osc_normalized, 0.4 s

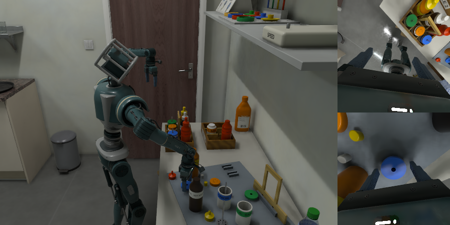R 210 -534 34, -1 0 -100, -79 -61 0, 85. L 334 114 416, 0 0 -100, 0 -100 0, 110. Base. Camera -451 -1493 982, 45 79 -41, 86 -50 -1

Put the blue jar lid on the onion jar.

[0.001, 0.002, -0.014, 0.000, 0.000, 0.000, 0.19, 0.000, 0.000, 0.000, 0.000, 0.000, 0.000, -1.00, 0.000, 0.000, 0.000]
